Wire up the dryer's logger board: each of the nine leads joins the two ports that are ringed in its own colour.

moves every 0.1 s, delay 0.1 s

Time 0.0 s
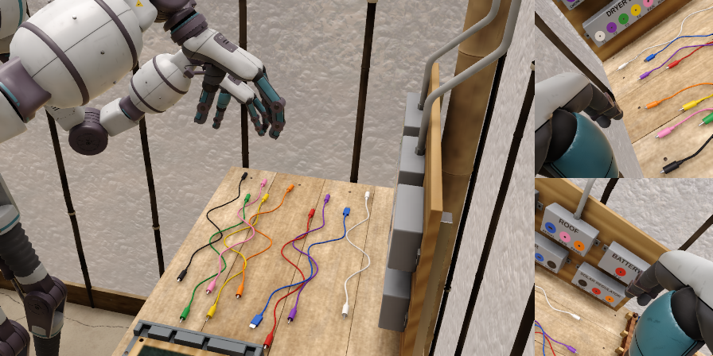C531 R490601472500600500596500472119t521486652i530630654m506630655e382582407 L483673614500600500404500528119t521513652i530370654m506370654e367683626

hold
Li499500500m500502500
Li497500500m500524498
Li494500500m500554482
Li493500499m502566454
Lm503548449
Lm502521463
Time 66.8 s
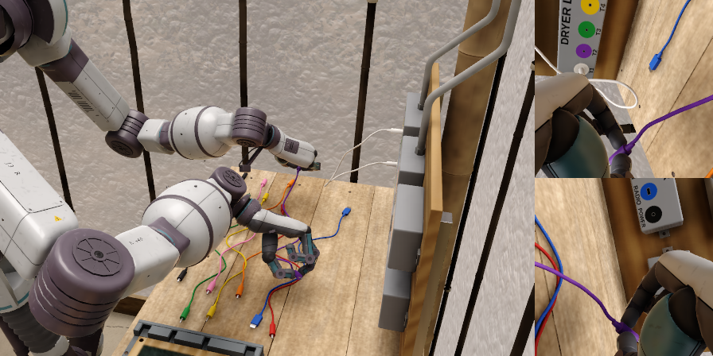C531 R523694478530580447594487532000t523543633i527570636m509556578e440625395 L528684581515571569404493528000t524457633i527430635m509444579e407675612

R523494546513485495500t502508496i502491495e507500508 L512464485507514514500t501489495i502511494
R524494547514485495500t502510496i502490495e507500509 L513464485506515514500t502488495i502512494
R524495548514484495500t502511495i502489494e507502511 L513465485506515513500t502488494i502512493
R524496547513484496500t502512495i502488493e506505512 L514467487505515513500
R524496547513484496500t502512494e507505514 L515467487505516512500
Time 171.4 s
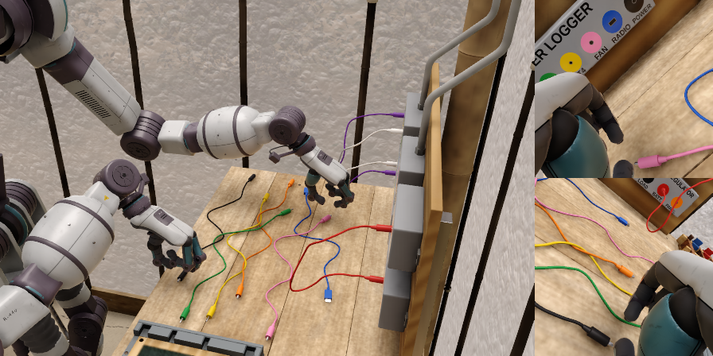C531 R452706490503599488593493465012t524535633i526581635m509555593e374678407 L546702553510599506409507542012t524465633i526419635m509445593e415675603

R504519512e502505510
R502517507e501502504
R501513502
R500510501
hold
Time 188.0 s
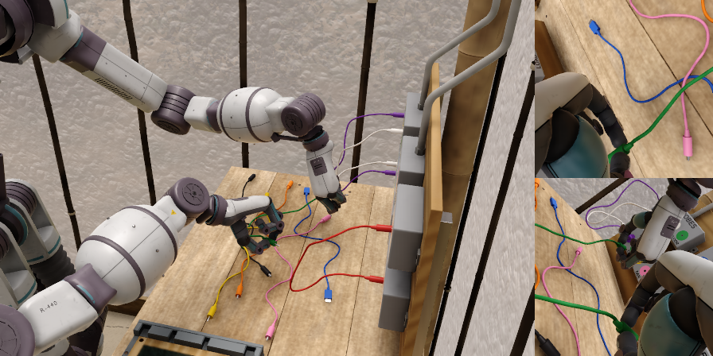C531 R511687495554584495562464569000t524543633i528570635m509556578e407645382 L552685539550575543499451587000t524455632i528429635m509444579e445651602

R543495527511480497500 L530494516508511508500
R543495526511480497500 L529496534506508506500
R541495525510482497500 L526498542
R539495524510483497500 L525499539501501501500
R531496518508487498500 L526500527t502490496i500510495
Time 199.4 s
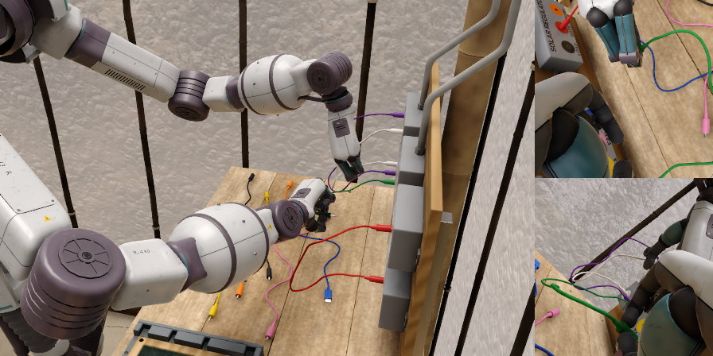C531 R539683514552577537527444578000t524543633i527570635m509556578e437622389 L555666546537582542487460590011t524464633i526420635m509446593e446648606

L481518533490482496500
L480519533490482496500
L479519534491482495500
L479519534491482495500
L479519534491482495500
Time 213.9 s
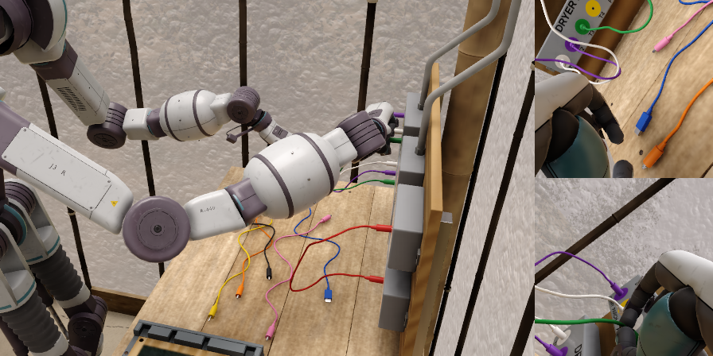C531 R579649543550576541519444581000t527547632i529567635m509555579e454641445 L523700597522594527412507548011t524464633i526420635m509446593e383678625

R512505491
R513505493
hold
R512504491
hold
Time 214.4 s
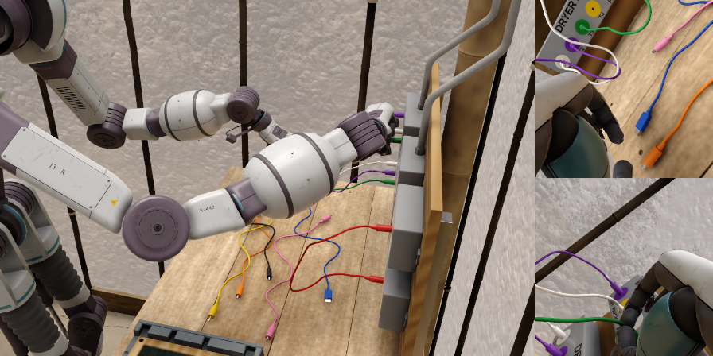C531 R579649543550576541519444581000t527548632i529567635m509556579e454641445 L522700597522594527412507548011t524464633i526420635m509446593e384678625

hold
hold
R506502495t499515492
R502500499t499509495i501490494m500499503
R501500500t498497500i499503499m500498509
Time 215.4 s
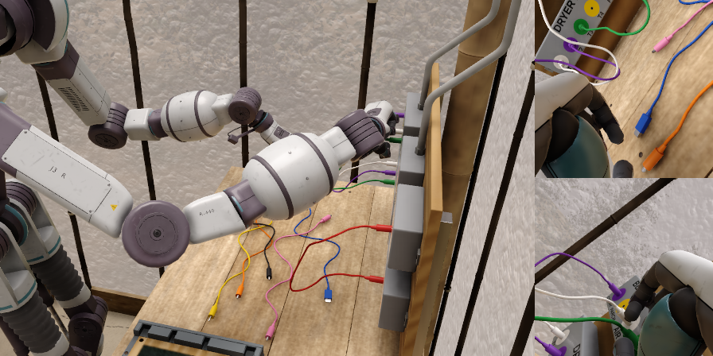C531 R576646541550576540520444581013t524535634i526582635m509555592e453642441 L523701596522594527412507548011t524464633i526420635m509446593e384678625

R463486488500503502500t500501500i500498500
R457497484500508504500
R456512480499513507500
R459521477499516509500
R464528475499518510500
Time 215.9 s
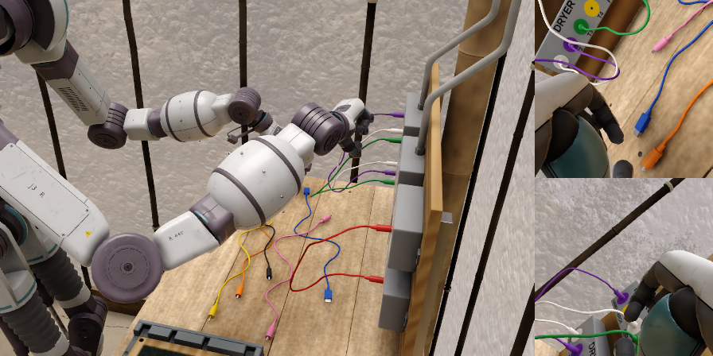C531 R556646532550581531537448577011t524536634i526581635m509555592e440652426 L523701596522594527412507548011t524464633i526420635m509446593e384678625

R467530475499518510500
R469531475498518510500
R470531475498519510500
R470532476498519510500
R470532476498519510500
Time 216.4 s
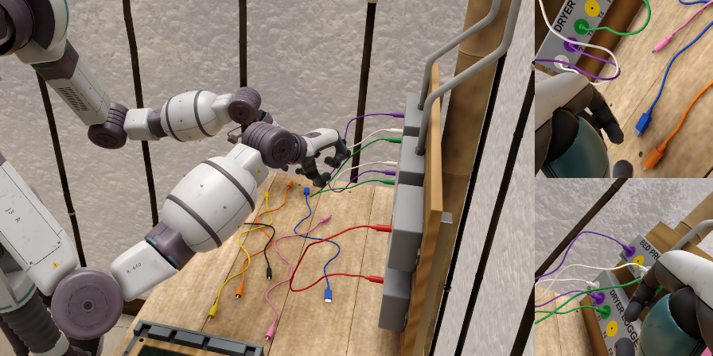C531 R540662519543589515567457561011t524536634i526581635m509555592e421667425 L523701596522594527412507548011t524464633i526420635m509446593e384678625

R470532475497519510500
R471532474497519510500
R471533475497519511500
R471533475498519511500
R470533475498519511500
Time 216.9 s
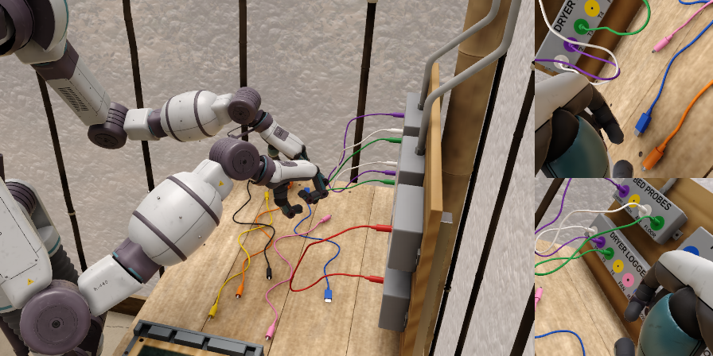C531 R524678506530596501589472536011t524536634i526581635m509555592e405678428 L523701596522594527412507548011t524464633i526420635m509446593e384678625

R470534474497519510500
R471535475497518510500
R471537476497518511500
R474537478498516510500
R479535482498514508500
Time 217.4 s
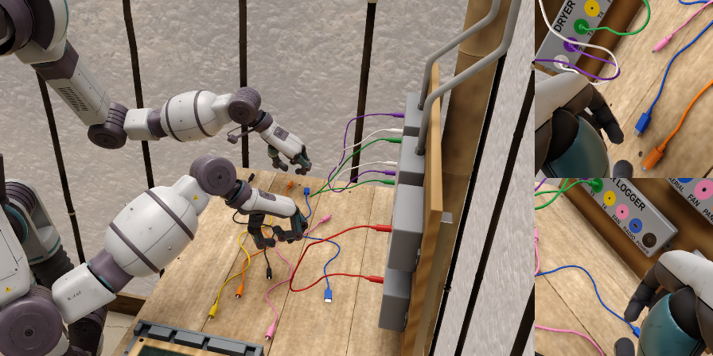C531 R509694493512599492599488507011t524536634i526580635m509555592e390685432 L523701597522594527412507548011t524464633i526420635m509446593e384678625

R487529489498508505500
R495520496
R499511499499501501500
hold
hold
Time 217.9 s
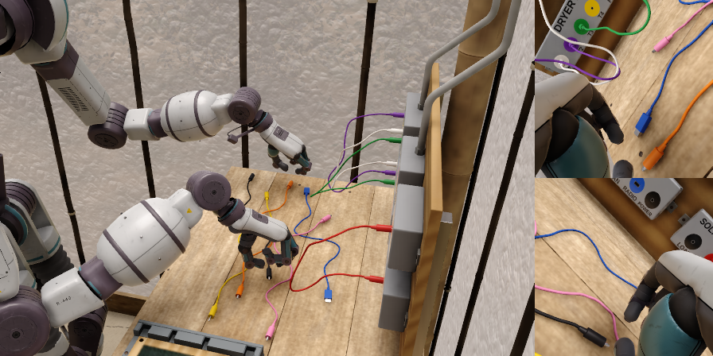C531 R505703490507599489600493499011t524536634i526580635m509555592e385686433 L523701597522594527412507548011t524464633i526420635m509446593e384678625

hold
hold
hold
R500501501
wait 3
R500505504
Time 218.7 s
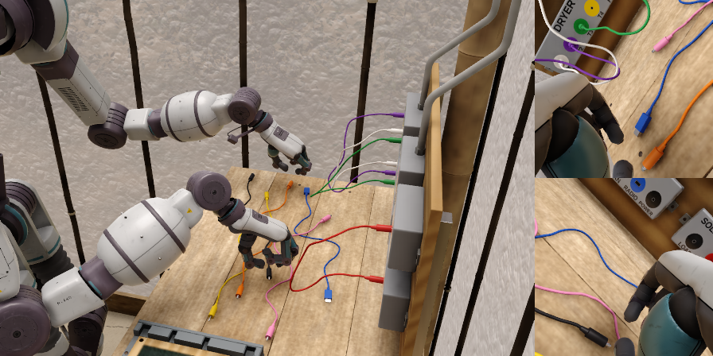C531 R505704490507599489600493500011t524536634i526580635m509555592e385686433 L523701597522594527412507548011t524464633i526420635m509446593e384678625

R499511510
R499517515
R499519515
R499519511
R499517506
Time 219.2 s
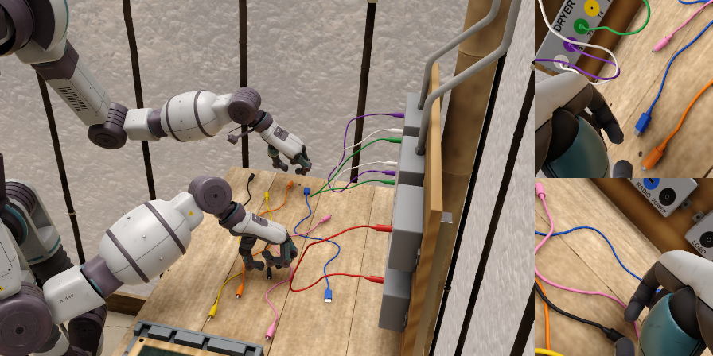C531 R505711496507599489600493500011t524536634i526580635m509555592e384688438 L523701597522594527412507548011t524464633i526420635m509446593e384678625

R500512502
R500508500
R500505500
hold
Rt501499500
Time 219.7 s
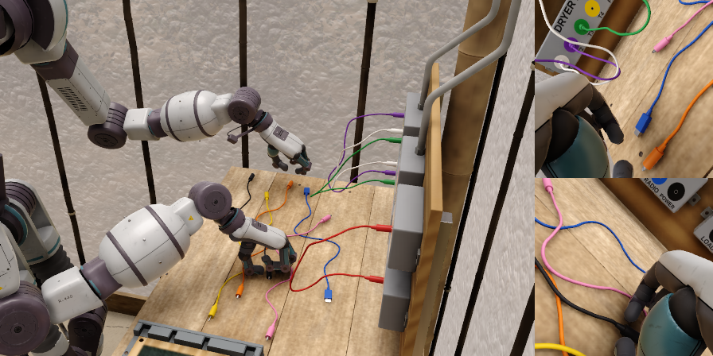C531 R505714497507599489600493500011t523537633i526580635m509555592e383688438 L523701597522594527412507548011t524464633i526420635m509446593e384678625

hold
Rt501499501
Rt501502501i501497500
R500502500t501504501i501496500
Ri501495500
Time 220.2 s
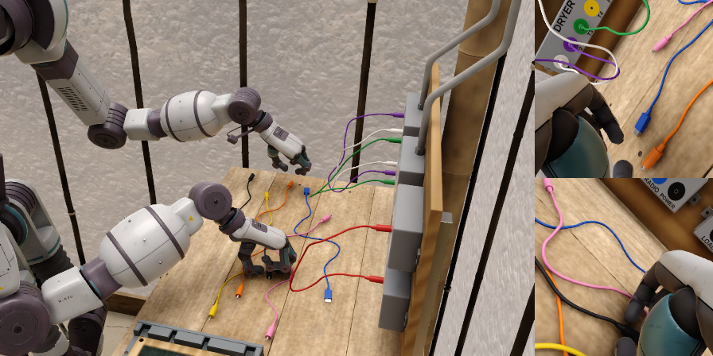C531 R504714497507599490600493500009t524537632i527578635m509555592e383688438 L523701597522594527412507548011t524464633i526420635m509446593e384678625

Ri500496501
Rt500502501i500496501
Rt500502501i500495501
Rt500503500i500495500
Rt500504500i500495500
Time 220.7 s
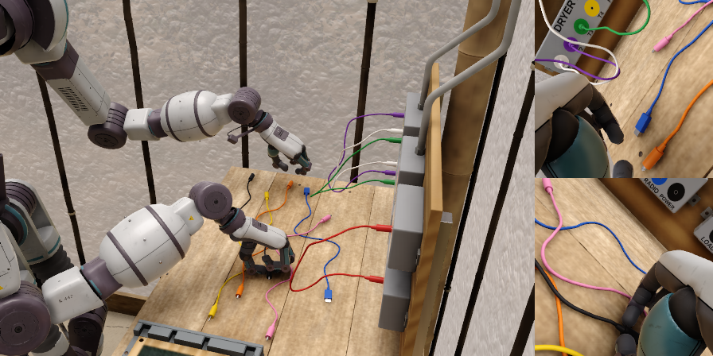C531 R505714497507599490600492500002t524541633i527572636m509555592e383688438 L523701597522594527412507548011t524464633i526420635m509446593e384678625

Rt500499500i500499500
Rt501503498i501496498m500500499
Rt502508496i502492496m500499496
R499503499t502512495i502489494
Rm500500496
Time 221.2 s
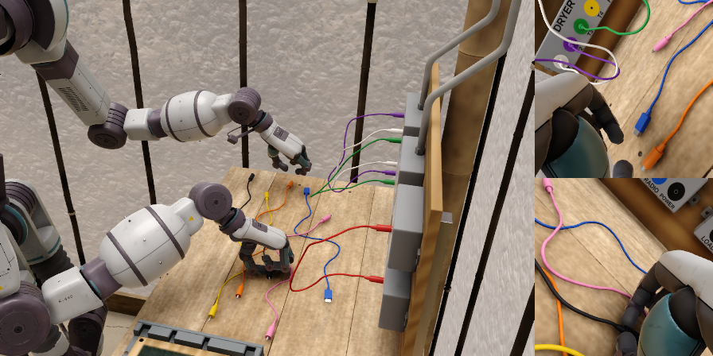C531 R505714497507599490600492500000t524543632i528569634m509554589e383688438 L523701596522594527412507548011t524464633i526420635m509446593e384678625

Ri502489495m500500496
Rt501511496m500500496
Rm500500496
Rm500500496
hold
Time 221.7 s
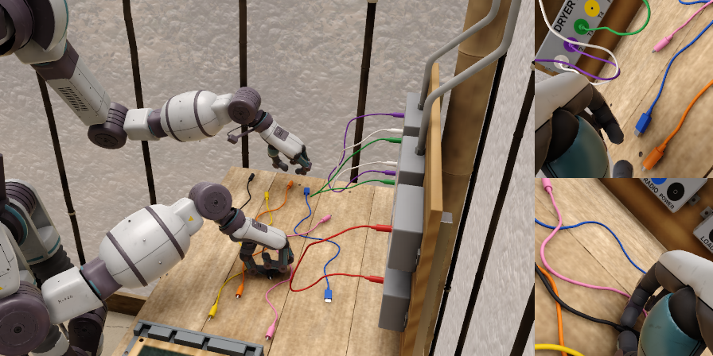C531 R505714496508599490600492500000t523544632i528570635m509554583e382688438 L523701596522594527412507548011t524464633i526420635m509446593e384678625

Rm500500496
hold
R499502500
Rt503510496m500502499
R499499500
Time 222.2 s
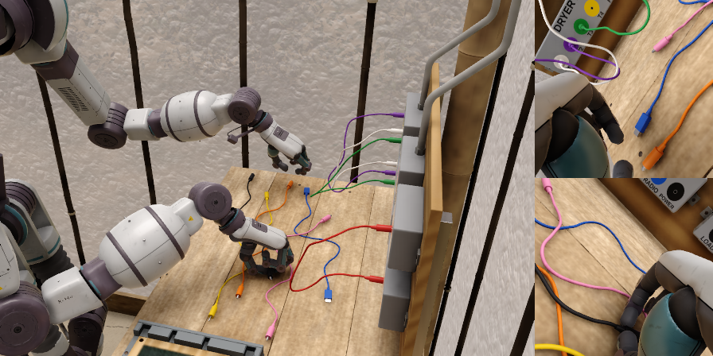C531 R505714496508599490600492500000t523544632i528570635m509555579e382688438 L523701597522594527412507548011t524464633i526420635m509446593e384678625

R499493500
R500486500
R500480500
R500479500
R500481500
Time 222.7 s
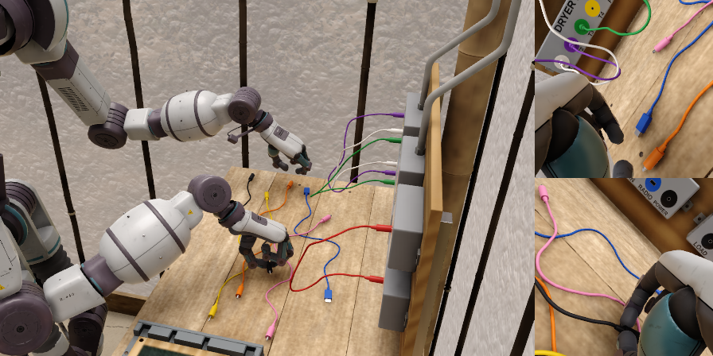C531 R505707496507599490600493500000t524544632i528569635m509556579e384688438 L523701597522594527412507548011t524464633i526420635m509446593e384678625

R500486500
R500493500e505497497
R500499500500500501500e503498497
hold
hold
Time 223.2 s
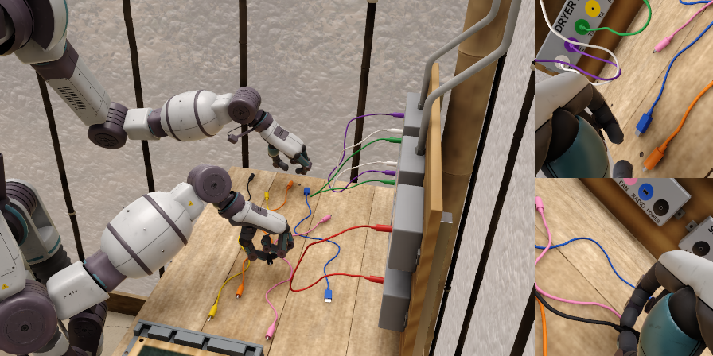C531 R505704496507599490600493500000t524544632i528569635m509556579e386687438 L523701596522594527412507548011t524464633i526420635m509446593e384677625

hold
hold
R500491500
R499480500
R499463500
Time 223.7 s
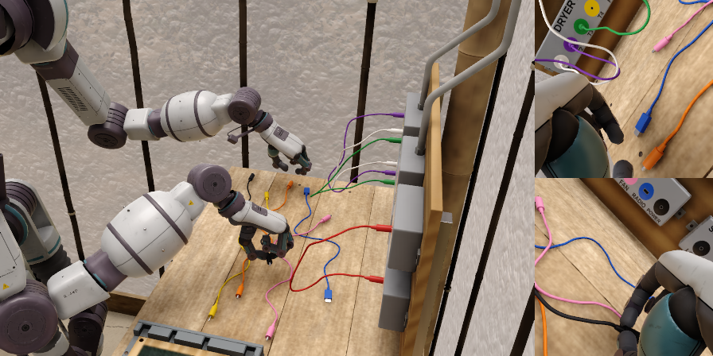C531 R505700496507599490600493500000t524544632i528569635m509556579e388687438 L523701596522594527412507548011t524464633i526420635m509446593e384678625

R495452500
R489445498500502500500
R479448497500503500500
R465461495499505500500e499501501
R453475493499507500500e485504498
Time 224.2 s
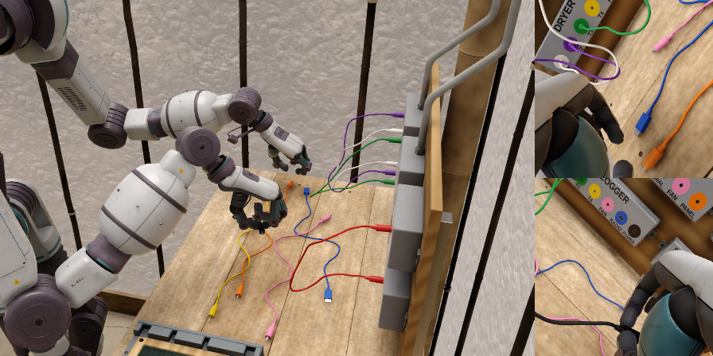C531 R497676496507599490600492496000t524544632i528569635m509556579e392686440 L523701597522594527412507548011t524464633i526420635m509446593e384677625

R445487492499509501500e473507497
R443492492499510501500e468508499
R442494493499510501500e466508500
R443499493500510501500e463508499
R453512490500508501500
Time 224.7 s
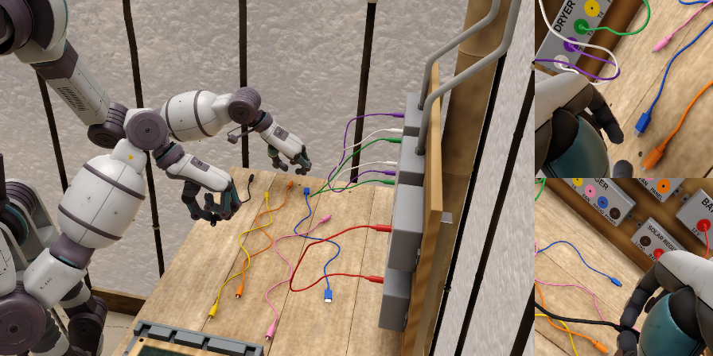C531 R469672492506599489598492481000t524544632i528569635m509556579e376690439 L523701597522594527412507548011t524464633i526420635m509446593e384678625

R465530488500506501500
R481545486499504501500
R492553487e458495476
R500554488500501501500e466493476
R502551489e472493480
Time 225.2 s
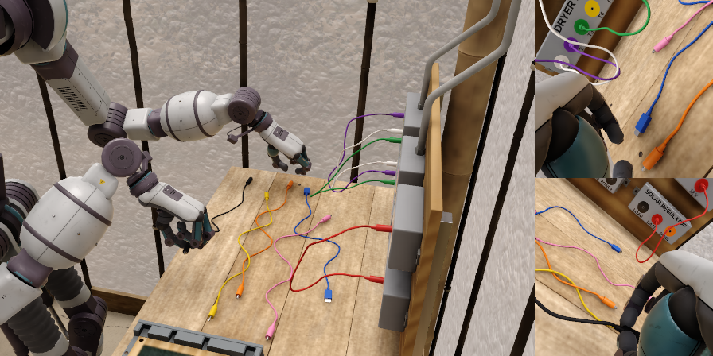C531 R459693486504599488596493475000t524544632i528569635m509556579e354689429 L523701596522594527412507548011t524464633i526420635m509446593e384678625

R502545491e477494485
R500541493e481495488
R500533495
R501525497
R500517499
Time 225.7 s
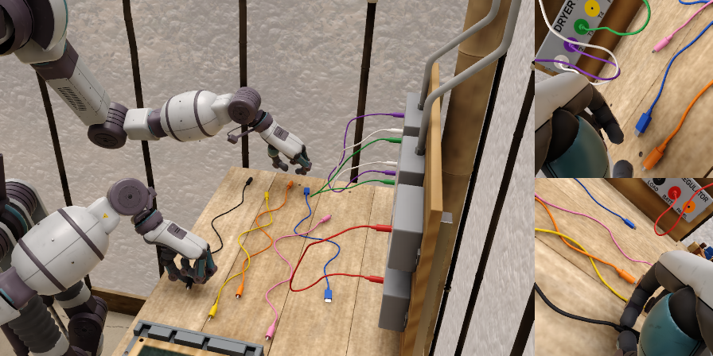C531 R460711483504599488596493474000t524544632i528569635m509556579e346687424 L523701596522594527412507548011t524464633i526420635m509446593e384677625

R500510500t504510496i501489493
R500505500
hold
hold
Rt502508497i502492495
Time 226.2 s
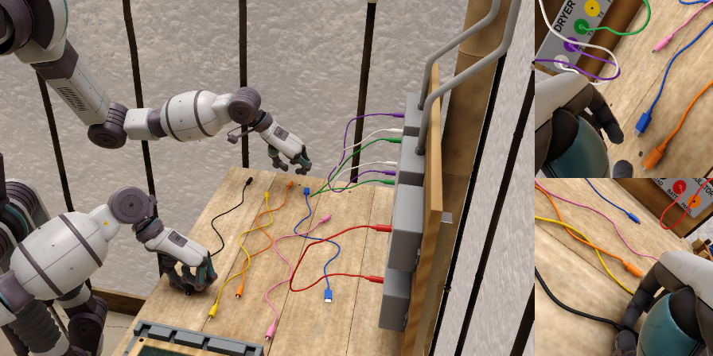C531 R460714483504599488596493474000t525544633i527569635m509556579e345686424 L523701597522594527412507548011t524464633i526420635m509446593e384677625

Rt500503499i500497499
Rt500499500i500501500
hold
Rt500499500i500501500
hold
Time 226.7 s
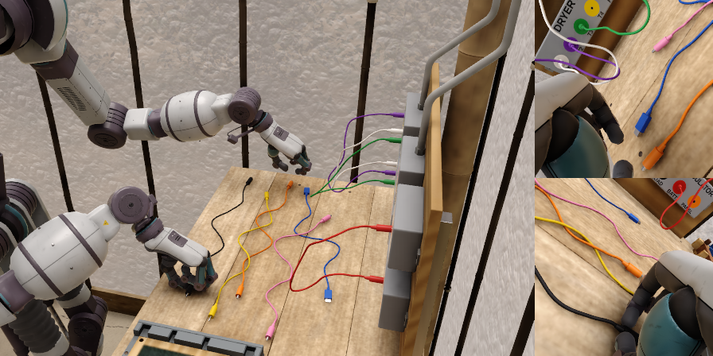C531 R460714483504599488596493474002t525542633i527571635m509556579e345686424 L523701597522594527412507548011t524464633i526420635m509446593e384677625

Rt500497500i499503500
Rt500493500i499509500m500499504
Rt500490500i499512499m500498508
Rt500493501i499511500m500498509
Rt499496501i499503500m500500509
Ri500498501
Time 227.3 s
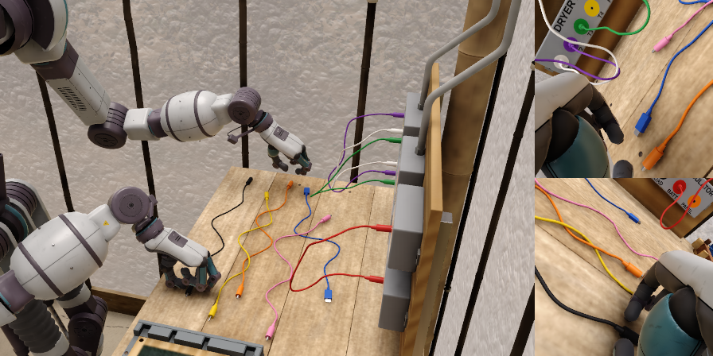C531 R460714483504599488596493474015t525533633i526584635m509554587e345686424 L523701597522594527412507548011t524464633i526420635m509446593e384677625

Rm500500504
Ri500498500
R500500500
R500497500
R500491498
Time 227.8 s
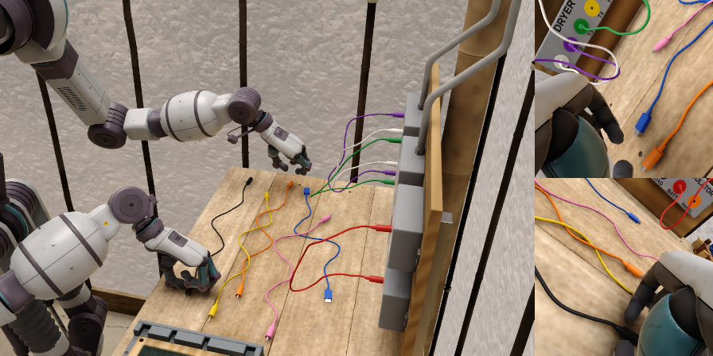C531 R460714483504599488596493474015t524532633i526581635m509554592e345686424 L523701597522594527412507548011t524464633i526420635m509446593e384677625

R498482492t500501500
R497475486t500503500e503496487
R496477485t500504500
R497483487
R498491493
